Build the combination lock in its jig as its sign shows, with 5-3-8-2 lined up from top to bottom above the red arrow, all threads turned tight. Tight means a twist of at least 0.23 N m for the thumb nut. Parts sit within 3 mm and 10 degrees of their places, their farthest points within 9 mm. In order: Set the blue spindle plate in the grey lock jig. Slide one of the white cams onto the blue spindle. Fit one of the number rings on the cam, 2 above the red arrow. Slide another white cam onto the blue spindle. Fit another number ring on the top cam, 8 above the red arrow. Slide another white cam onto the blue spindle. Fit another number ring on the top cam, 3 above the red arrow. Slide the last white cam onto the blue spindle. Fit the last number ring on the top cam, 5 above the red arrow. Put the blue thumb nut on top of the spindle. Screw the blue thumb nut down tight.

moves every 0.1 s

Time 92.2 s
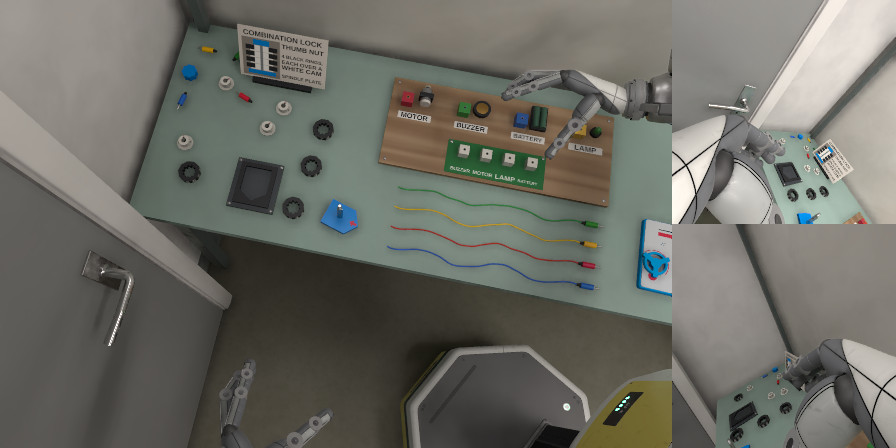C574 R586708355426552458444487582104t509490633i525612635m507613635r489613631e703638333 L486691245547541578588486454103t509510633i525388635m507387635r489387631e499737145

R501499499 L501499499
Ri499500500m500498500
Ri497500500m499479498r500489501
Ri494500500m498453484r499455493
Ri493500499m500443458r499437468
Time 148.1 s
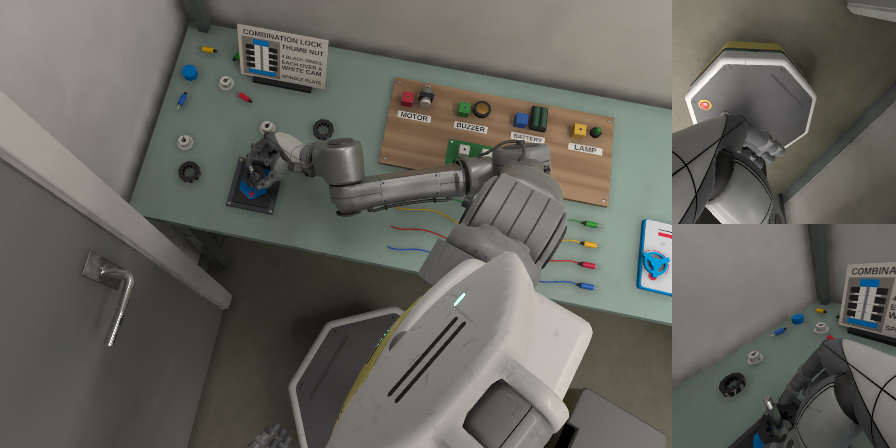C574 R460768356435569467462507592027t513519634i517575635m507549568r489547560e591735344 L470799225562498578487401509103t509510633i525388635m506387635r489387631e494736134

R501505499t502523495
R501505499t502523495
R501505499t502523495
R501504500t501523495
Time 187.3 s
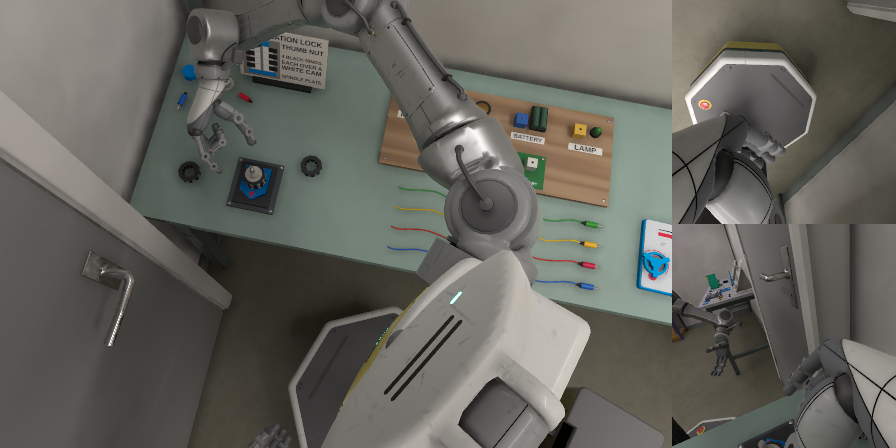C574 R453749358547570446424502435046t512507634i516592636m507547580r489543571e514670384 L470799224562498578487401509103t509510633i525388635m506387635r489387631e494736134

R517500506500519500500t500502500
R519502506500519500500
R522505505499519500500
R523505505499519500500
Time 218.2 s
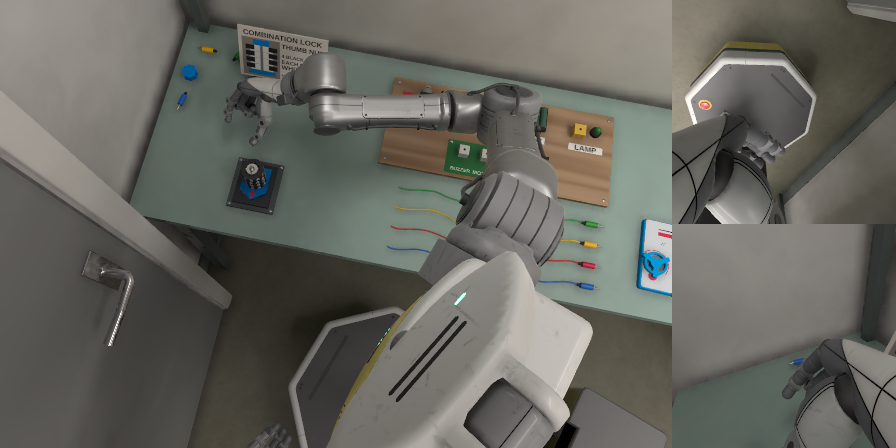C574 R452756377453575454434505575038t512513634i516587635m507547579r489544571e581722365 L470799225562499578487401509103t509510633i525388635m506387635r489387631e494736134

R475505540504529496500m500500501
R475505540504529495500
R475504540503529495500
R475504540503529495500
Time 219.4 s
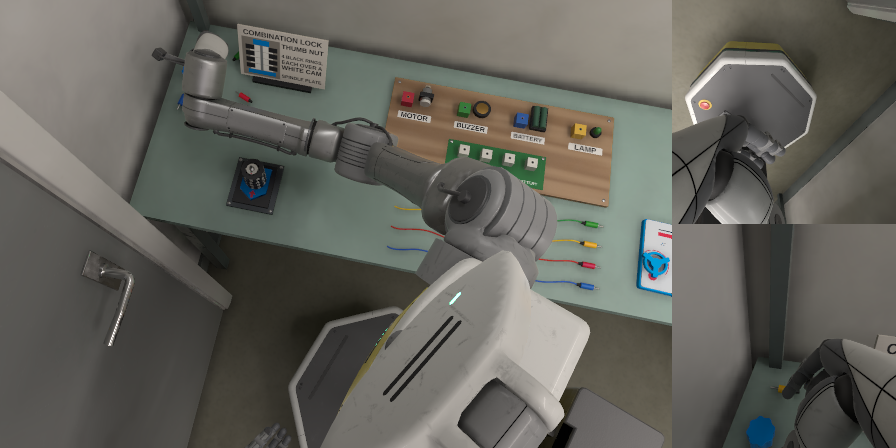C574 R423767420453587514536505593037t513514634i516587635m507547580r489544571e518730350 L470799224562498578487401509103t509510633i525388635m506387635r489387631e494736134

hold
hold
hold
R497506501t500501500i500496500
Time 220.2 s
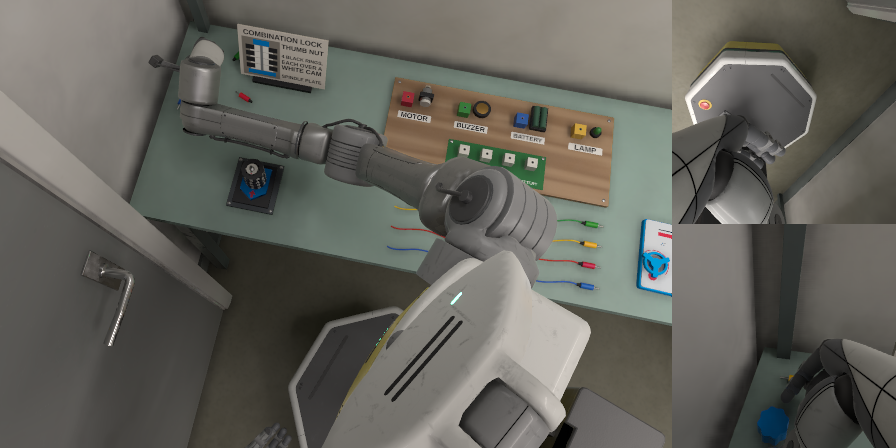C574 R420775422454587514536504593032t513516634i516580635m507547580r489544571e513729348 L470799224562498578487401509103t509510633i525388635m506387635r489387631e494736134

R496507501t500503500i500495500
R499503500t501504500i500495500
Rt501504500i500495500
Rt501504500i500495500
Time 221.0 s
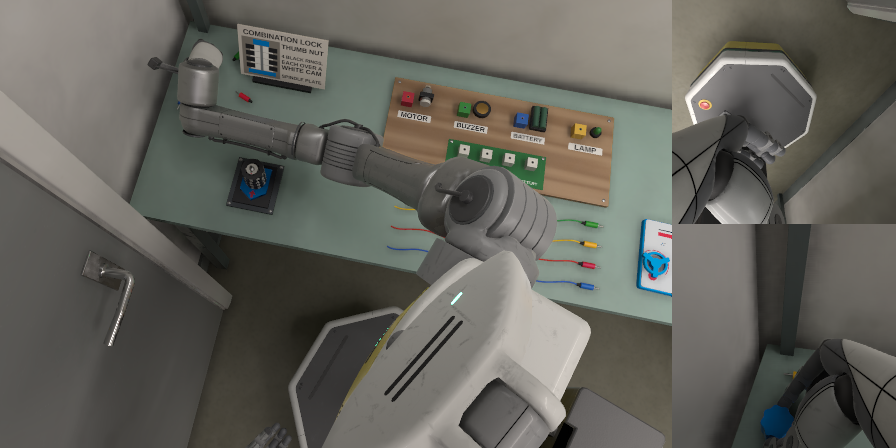C574 R419776422453587514536504593019t514524634i517570636m507547580r489544571e511728348 L470799224562498578487401509103t509510633i525388635m506387635r489387631e494736134

Rt500509498i501490497m500500498r500500498
Rt501516496i502485495m500500496r500500497
Rt502518496i503484495r500500497
Rt502519496i503483495m500500497r500500497
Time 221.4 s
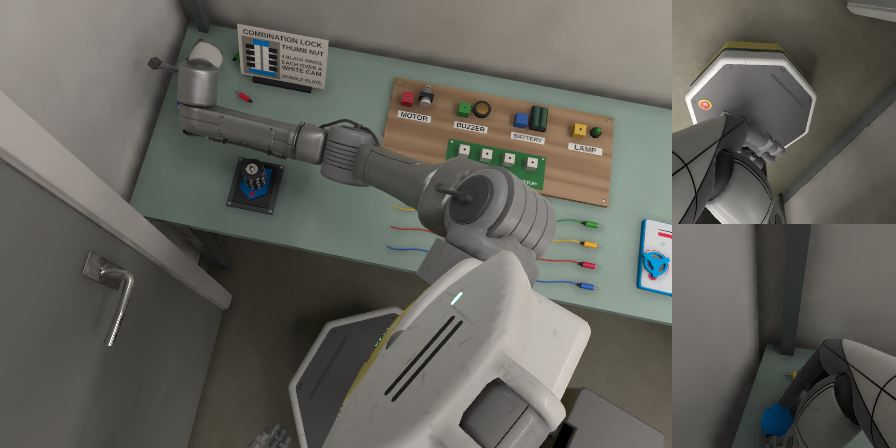C574 R419776422453587514536504593016t514525634i517568635m507547577r489544568e511728348 L470799224562498578487401509103t509510633i525388635m506387635r489387631e494736134

Rt501518496m500500497r500500497
R501497500500499500500t501518496m500500497r500500497
R502489499500494500500t501518496m500500497r500500497
R504480496500488500500t501518496m500500497r500501497
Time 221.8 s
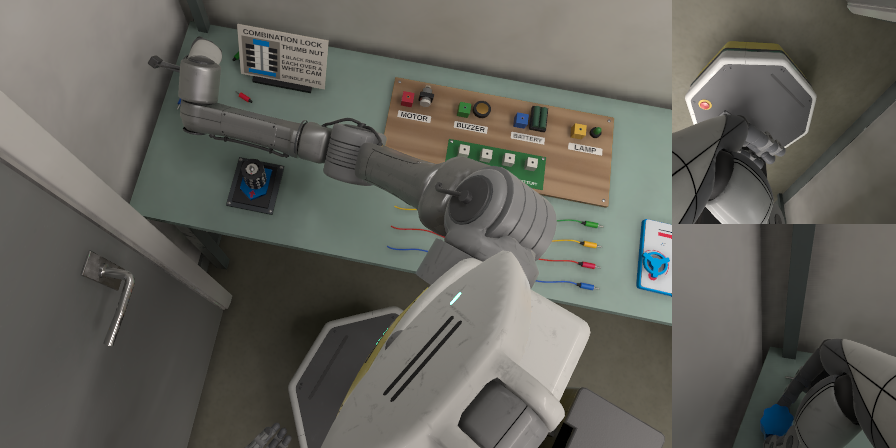C574 R419773422453587511530504595016t514526634i517568636m507548573r489544564e512728349 L470799224562498578487401509103t509510633i525388635m506387635r489387631e494736134

R510478488500481500500t501518496m500500497r500501497
R515481480500475500500t501518496m500500497r500501497e544510513
R519486474500472500500t501518496m500500497r500501498e549509514
R520489470500472500500t501518496m500501498e549505513
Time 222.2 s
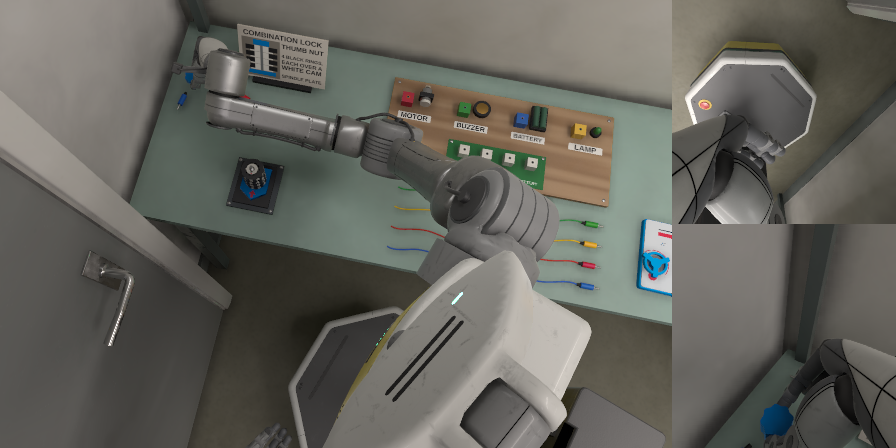C574 R425766412452588495495503600016t514526634i517568636m507548569r489546561e529732354 L470799224562498578487401509103t509510633i525388635m506387635r489387631e494736134

R520490468499472500500t501517496m500501498r500501499
R519490468499471500500t501517496
R519490468499471500500t501517496
R520490468499471500500t501518496
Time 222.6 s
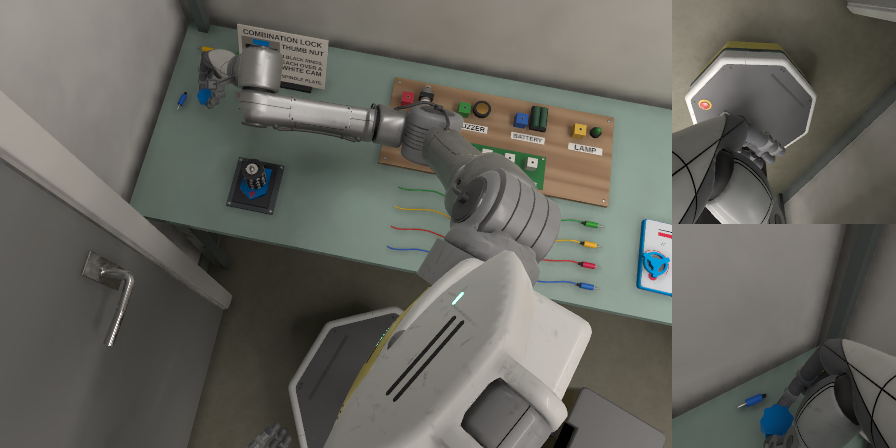C574 R433762398459588477455503589017t514526634i517568636m507549567r489546560e548731360 L470799224562498578487401509103t509510633i525388635m506387635r489387631e494736134

R520490468499471500500t501518496
R519490468498471500500t501517496
R519490467498471500500t501517496
R519489467499472500500t501517496e523469524
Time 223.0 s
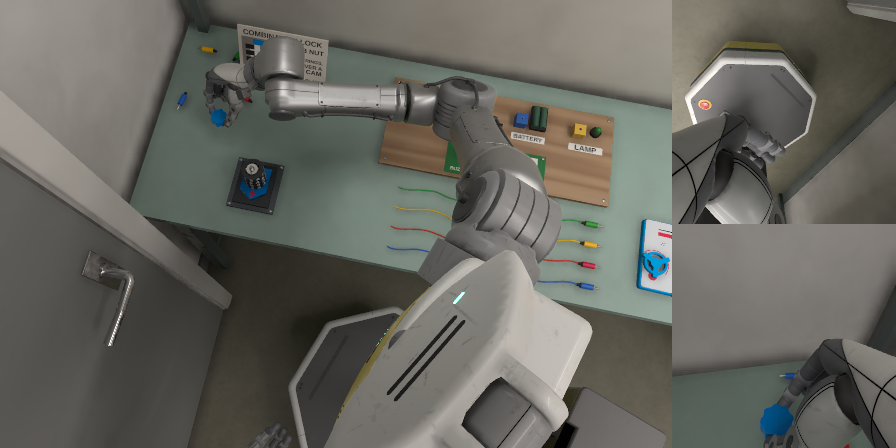C574 R442758383472588461423503563017t514526634i517568636m507549567r489546560e562722368 L470799225562498578487401509103t509510633i525388635m506387635r489387631e494736134

R519489468499472500500t501518496
R518490468498471500500t501518496
R518490467498471500500t501517496
R518489467499472500500t501517496
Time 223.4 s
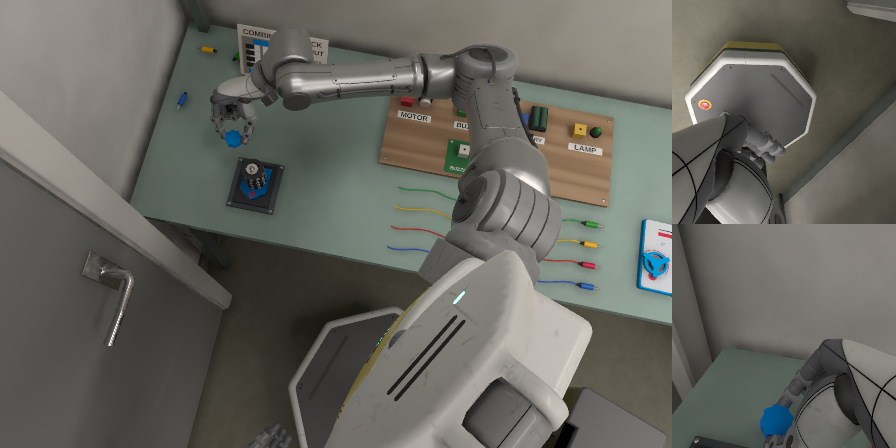C574 R451755369490588453404503527017t514526634i517568636m507549567r489546560e568710377 L470799225562498578487401509103t509510633i525388635m506387635r489387631e494736134

R518490467499472500500t501517496
R516491469499473500500t501518496
R513495474499478500500t501518496
R510498480499484499500t502517496
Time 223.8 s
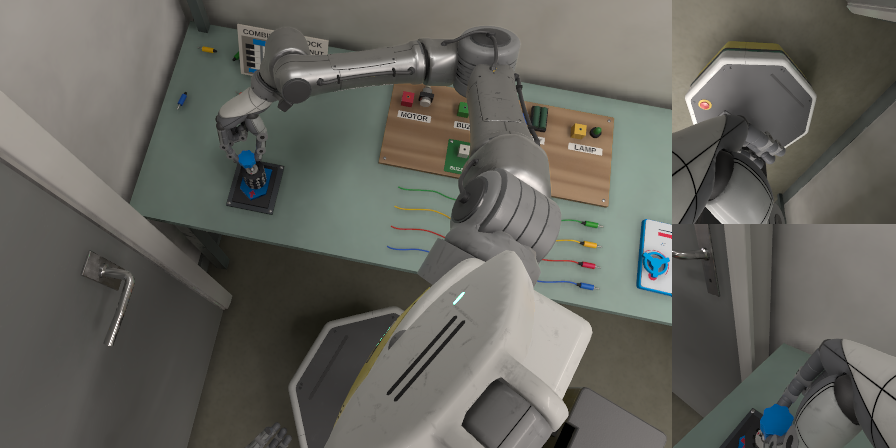C574 R458752357507588452400503492017t514526634i517568636m507549567r489546560e567703381 L470799225562498578487401509103t509510633i525388635m506387635r489387631e494736134

R506499489499491499500t502517496
Rt502517496
R501499500500499500500t502518496
Rt502518496
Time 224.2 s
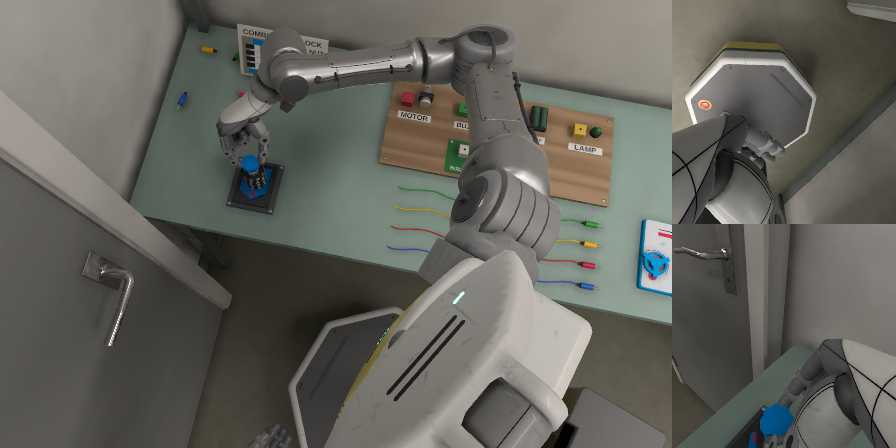C574 R459752355510588453401504486017t514526634i517568636m507549567r489546560e566703381 L470799225562499578487401509103t509510633i525388635m506387635r489387631e494736134

Rt502517496
R500500499t502517496
R500501499t502517496
R500503499t502518496
R500504499t502518496
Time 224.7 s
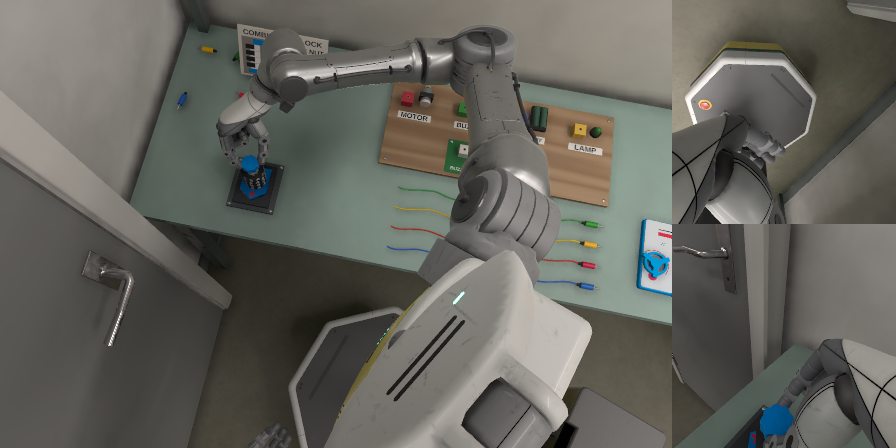C574 R459753355510587453401504487017t514526634i517568636m507549567r489546560e566703381 L470799225562499578487401509103t509510633i525388635m506387635r489387631e494736134

R501504499t502517496
R501504499t502517496
R501504499t502517496
R500503499t502518496
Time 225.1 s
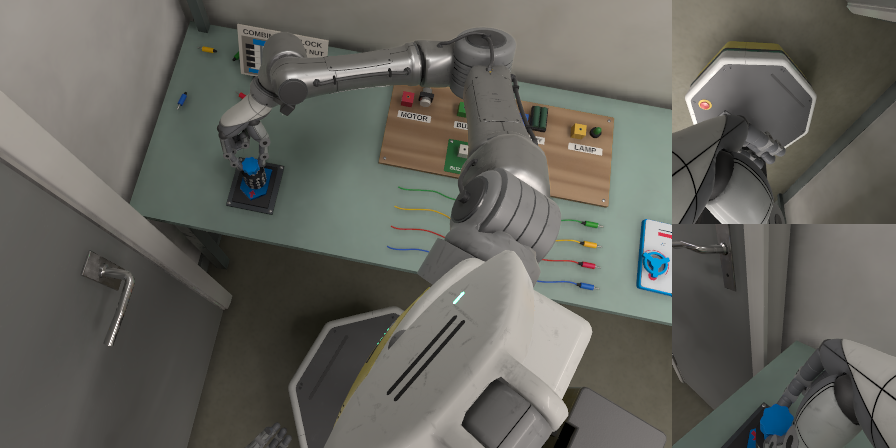C574 R459755355510587453401504487017t514526634i517568636m507549567r489546560e566704380 L470799225562499578487401509103t509510633i525388635m506387635r489387631e494736134

R500503499t502518496
Rt502517496
Rt502518496i502483494
R501500499
hold
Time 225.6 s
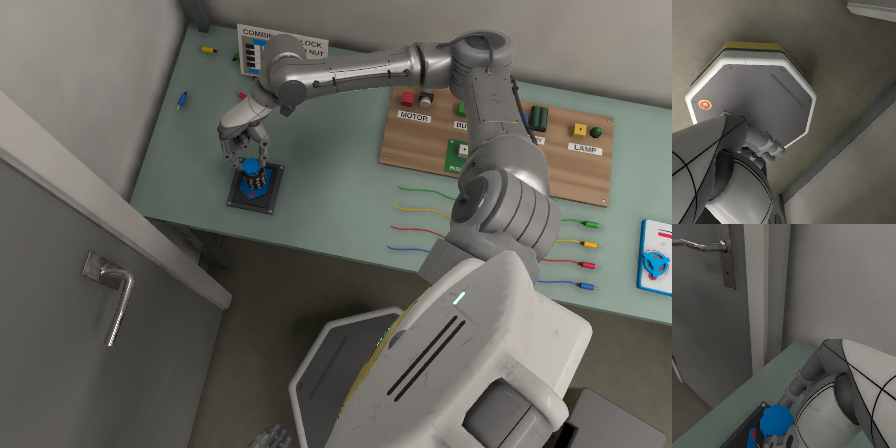C574 R459756355510587453401504487017t514525634i516568635m507549567r489546560e566705380 L470799225562499578487401509103t509510633i525388635m506387635r489387631e494736134

R501500500500501500500
R502500500500504500500
R502500500500507500500
R502500500500512500500
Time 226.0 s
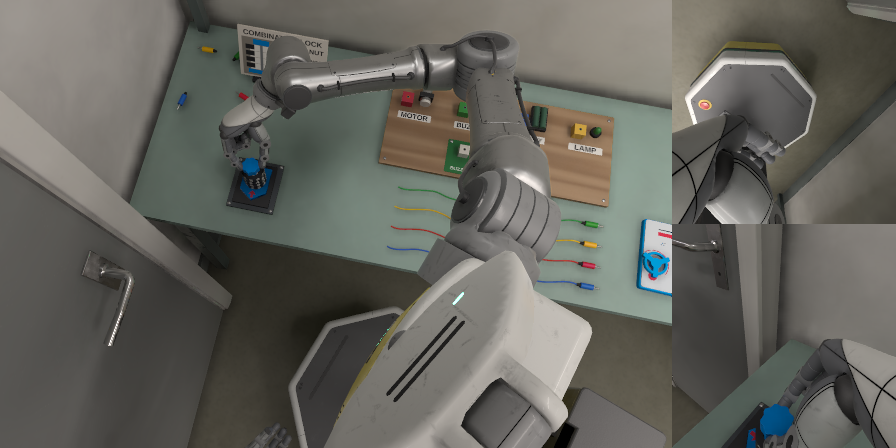C574 R459756355506587452400504494017t514525634i516568635m507549567r489546560e568705380 L470799225562498578487401509103t509510633i525388635m506387635r489387631e494736134

R503500500500516500500t502518496
R503500500500518500500t502518496
R503500500500518500500t502518496
R503500499500518500500t502518496
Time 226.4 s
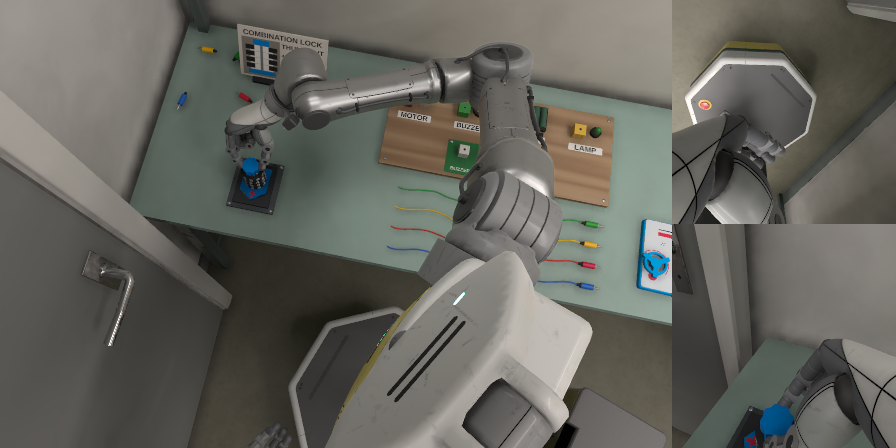C574 R459756356494587452402504519017t514525634i516568635m507549567r489546560e575708376 L470799224562498578487401509103t509510633i525388635m506387635r489387631e494736134

R503500499500518500500t502518496
R503500499500518500500t502518496
R503500499500518500500t502518496
R503500499501518500500t502518496
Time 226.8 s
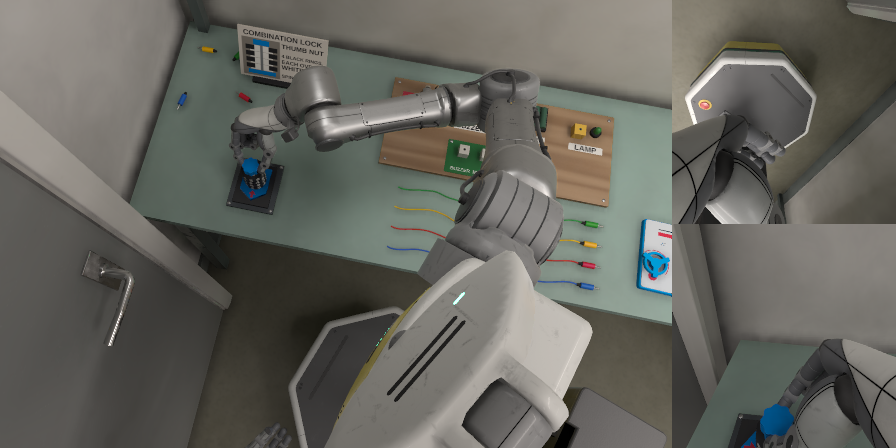C574 R459756356482587455410504544017t514525634i516568635m507549567r489546560e580717369 L470799225562499578487401509103t509510633i525388635m506387635r489387631e494736134

R503500499501518500500t502518496
R503500499500515500500t502518496
R502500499500511500500t502518496
Rt502518496
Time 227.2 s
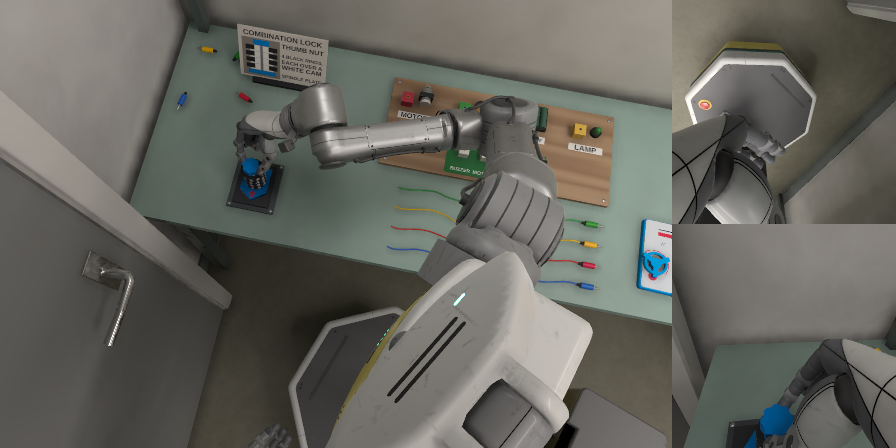C574 R459756356473587459420503560017t514526634i516568635m507549567r489546560e582725361 L470799224562498578487401509103t509510633i525388635m506387635r489387631e494736134

Rt502518496
Rt502518496
Rt502518496
Rt501514497i502487496
Rt501505499i501496499
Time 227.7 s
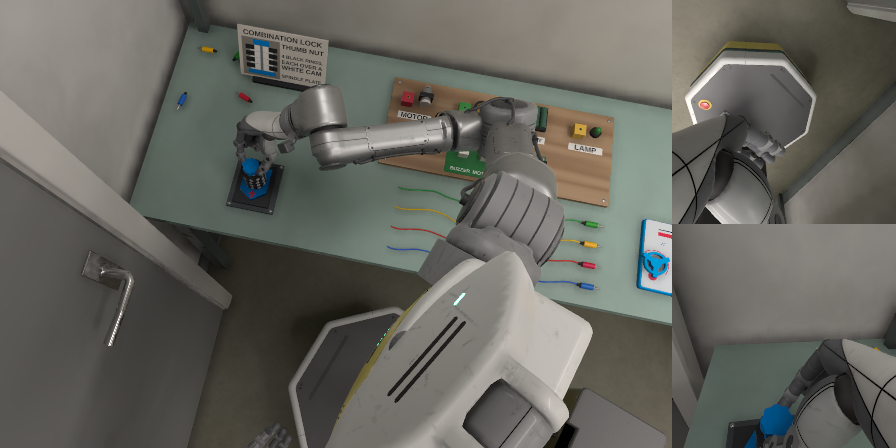C574 R459756356473587460420503560017t514525634i516568635m507549567r489546560e581726360 L470799225562498578487401509103t509510633i525388635m506387635r489387631e494736134

R501499500501500499500t500499500i500501500
hold
R501500499501500499500t500499500
R501499499501500499500i500501500
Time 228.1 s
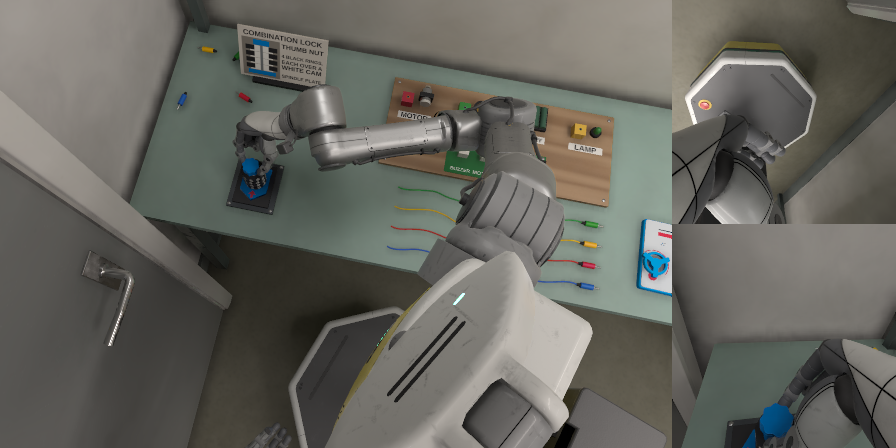C574 R460756356475588461420504560020t514524634i516570636m507549567r489546560e581726361 L470799225562498578487401509103t509510633i525388635m506387635r489387631e494736134

R500498499502500499500t500497500i500503500
R500493498505500496500t499495500i500509500m500499504r500499503
R500488497509499494500t499492500i500512500m500498507r500498506
R499485496513497492500t499492500i500512500m500498508r500497507
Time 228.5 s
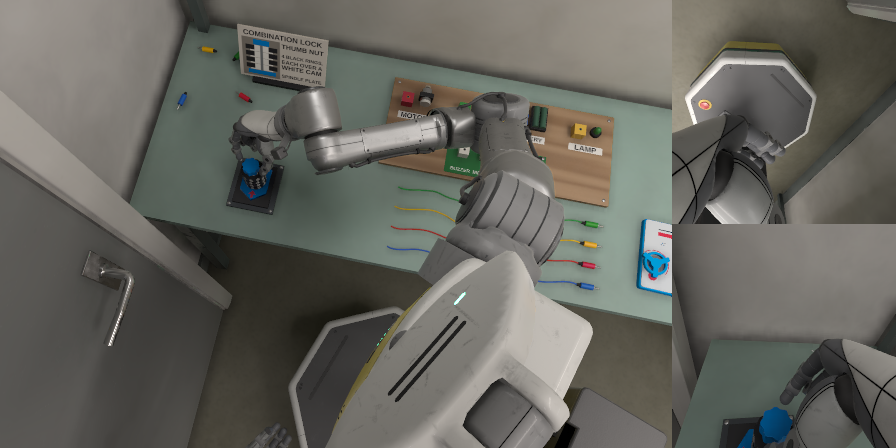C574 R460753356481593470420503560030t513517634i516581636m507547573r489544565e578725363 L470799225562499578487401509103t509510633i525388635m506387635r489387631e494736134

R499486496515496491500t499495500i500507500m499500507r500499506
R499487496515494491500t500499500m499500505r500500505
R499490495515493491500t500502500m500501504r500500503
R499491495514493491500m500500502
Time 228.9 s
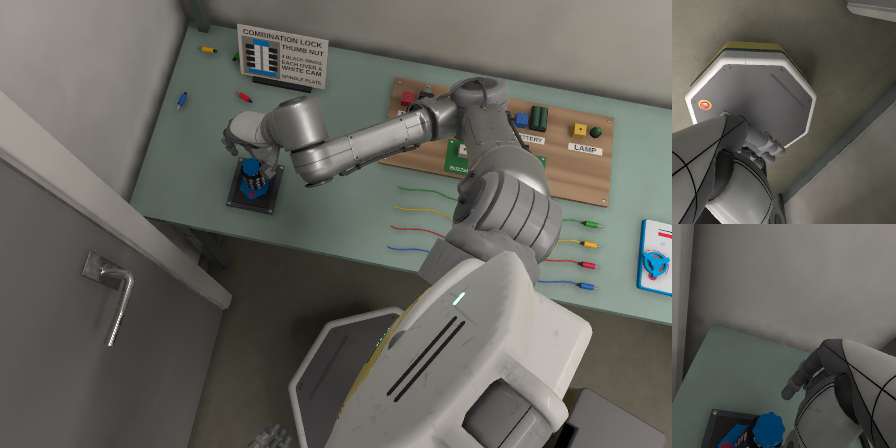C574 R460749355495599491415501553035t513515634i516586636m507547580r489544571e568721368 L470799225562498578487401509103t509510633i525388635m506387635r489387631e494736134

R500493496513494493500r500500501
R500495498508496496500
hold
hold
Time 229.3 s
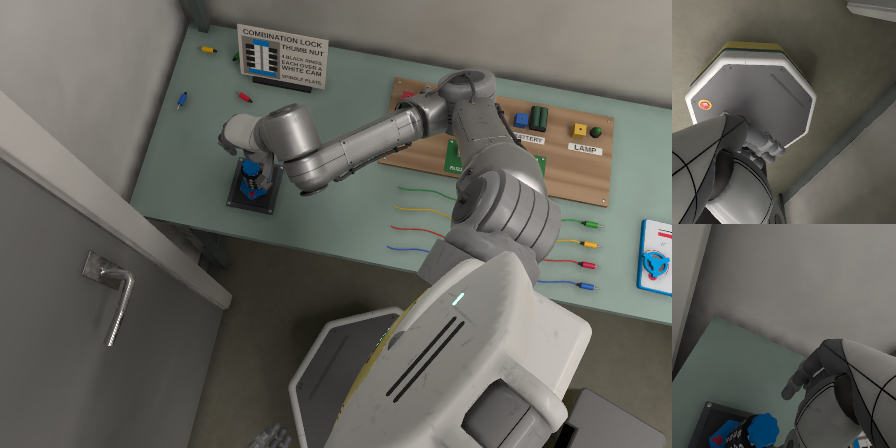C574 R460747354500600500413500549034t513516634i516586636m507547580r489544571e563720371 L470799225562498578487401509103t509510633i525388635m506387635r489387631e494736134

hold
hold
Rt499497501i501504501m500500505
Rt498489501i503513501m499505524
Rt497481500i505517501m499530547
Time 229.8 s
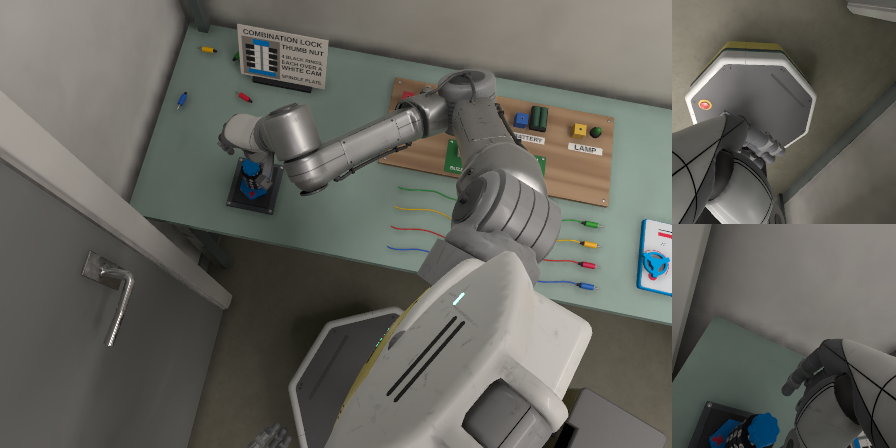C574 R460747354500600500413500549047t512509635i518595637m506548598r489544571e563720371 L470799224562498578487401509103t509510633i525388635m506387635r489387631e494736134

Rt497479498i506521498m500557546
Rt498485498i506514498m501556527
Rm502533505
Rm501514500
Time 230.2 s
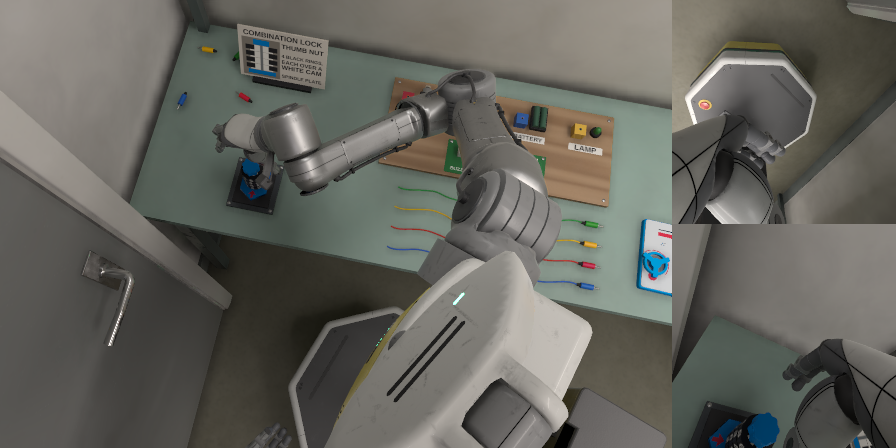C574 R460747354500600500413500549104t509490633i525613635m507608635r489544571e563720371 L470799225562498578487401509103t509510633i525388635m506387635r489387631e494736134

hold
R501500499500499500500t500503501i500498501m500496501
R501502499500496500500t501507501i500495501m500490500
R501504500500492500500t502510501i500492501m500489500
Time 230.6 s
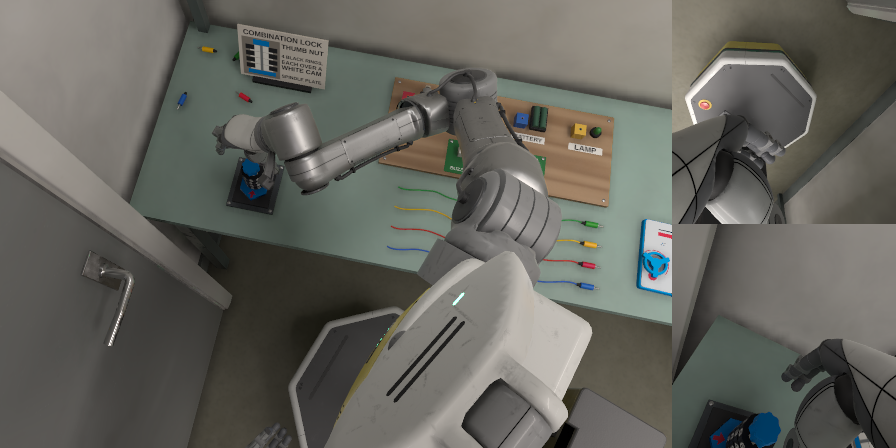C574 R460748354500600500411500546094t510496634i525608636m507604636r489544571e563719371 L470799224562498578487401509103t509510633i525388635m506387635r489387631e494736134

R501506500500488500500t502510500i500491500m500490500
R501508500500485500500t501509500i500490500m500490500
R501510500500483501500t501508500i500491500m500489500
R501510499500482501500t502509500i500491500m500489500
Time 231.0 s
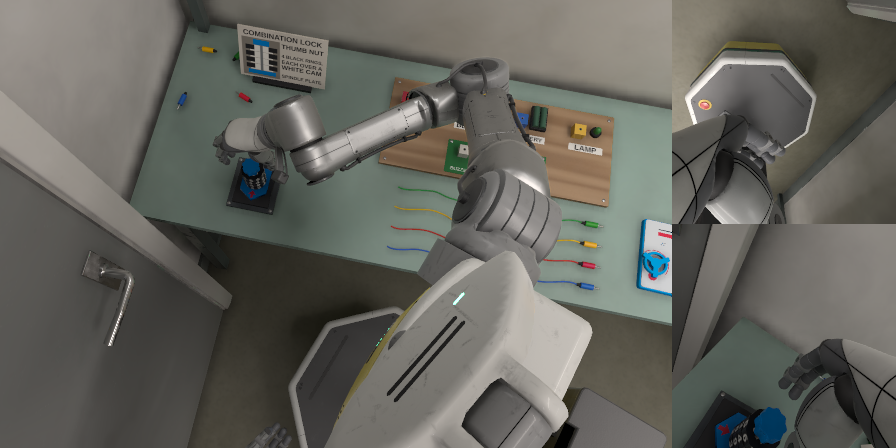C574 R460752354500600500403500524070t511507634i525596636m507590636r489544571e568715373 L470799225562498578487401509103t509510633i525388635m506387635r489387631e494736134

R501508500500482500500t501509500i500491500m500489500
R501506500499481500500t501509500i500491500m500495500
R500503500499481501500t501509500i500491500m500495500
R501501500500482501500t500500499i500501499
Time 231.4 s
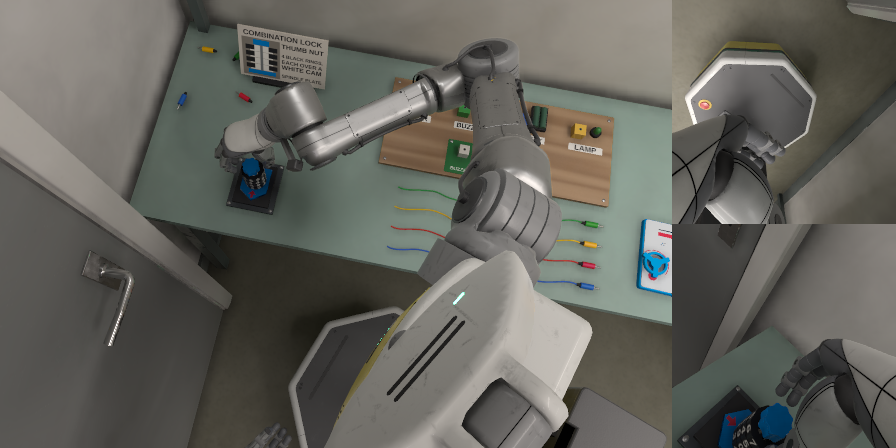C574 R460755355500600500400500496048t513518634i525584636m507582636r489544571e570708378 L470799225562498578487401509103t509510633i525388635m506387635r489387631e494736134

R501500499500484500500t500506499i500498499m500494499r500500499
R501499499499484500500t500501500i500496500m500499500r500499500
R501499499499479500500t501503500i500495500
R501499500500472500500i501500500m500501500
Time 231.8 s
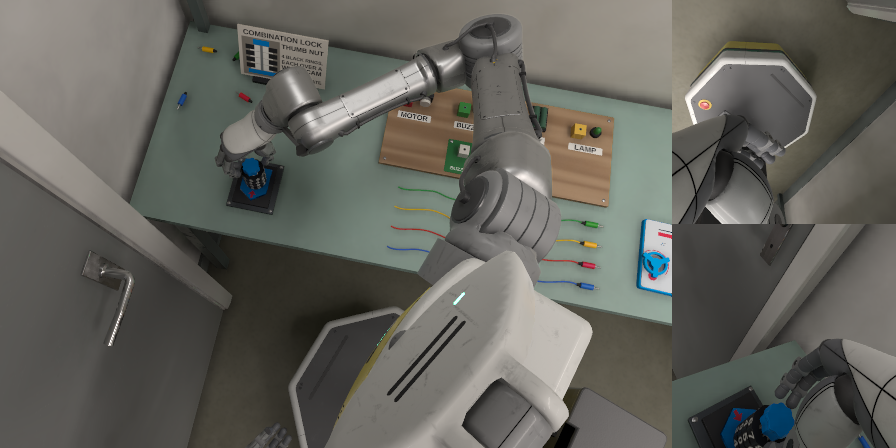C574 R460755354500600500405500467044t514520634i525581635m507579636r489543571e569699383 L470799225562498578487401509103t509510633i525388635m506387635r489387631e494736134

R500499500500463500500t500508499i500498499m500497499r500501499
R500500500500455499500t500500501i500499500m500501500r500501500
R500499500500450499500t500502500i500498500m500499500e462481510
R500497499499448500500t500497500m500502500
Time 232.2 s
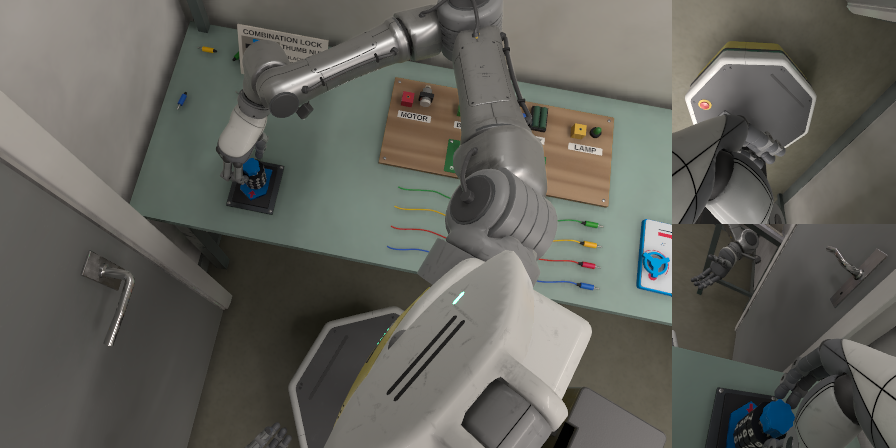C574 R460756355500600501446501416040t514523634i525580635m507579635r489544571e557687389 L470799225562499578487401509103t509510633i525388635m506387635r489387631e494736134

R501497498498448499500
R501497498499449499500
R501498498500449499500
R500499498501448499500
